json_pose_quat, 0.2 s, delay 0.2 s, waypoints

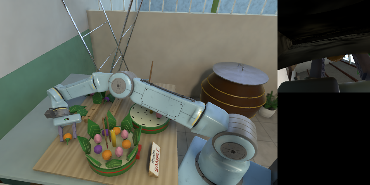R 615 269 28, -67 49 -56, -59 -81 -1, 39. Base. Camera 121 448 547, 47 -68 -56, -82 -57 1
{"arm": {"position": [0.615, 0.269, 0.028], "rotation": [0.150, -0.840, 0.272, 0.444], "gripper": 0.039}, "base": [0.000, 0.000, 0.000]}

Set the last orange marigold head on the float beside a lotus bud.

{"arm": {"position": [0.613, 0.267, 0.027], "rotation": [0.150, -0.841, 0.272, 0.444]}}
